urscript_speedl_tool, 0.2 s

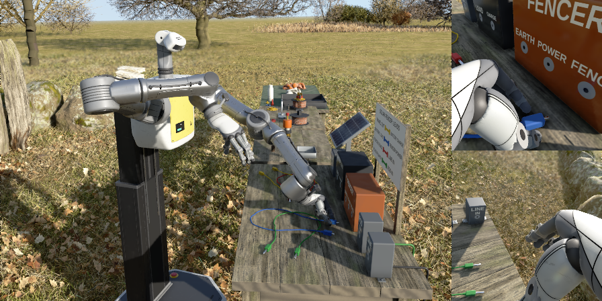R 33 437 1376, 20 97 14, 58 0 -81, 104, tips 9 -10 133, 25 112 135, 7 113 135, -11 113 131. L 409 794 1607, 52 82 -24, -42 0 -91, 16, tips 15 -28 135, 16 -73 136, 7 -47 80, -11 -43 72. Base. Camera 812, -1 29 96, 100 2 0

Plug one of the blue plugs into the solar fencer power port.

speedl(in_tool([0.000, 0.000, 0.000, 0.00, 0.00, 0.00]), a=5) # right
rq_move(0) # right
set_thumb([0.000, 0.000, 0.000]) # right
set_index([0.000, 0.000, 0.000]) # right
set_middle([0.000, 0.000, 0.000]) # right
set_ring([0.000, 0.000, 0.000]) # right
speedl(in_tool([0.000, -0.001, -0.002, 0.00, 0.00, 0.00]), a=5) # left
rq_move(233) # left
set_thumb([0.005, -0.030, -0.001]) # left
set_index([0.001, 0.029, 0.000]) # left
set_middle([0.000, 0.000, 0.000]) # left
set_ring([0.000, 0.000, 0.000]) # left
set_base([0.000, 0.000, 0.00])
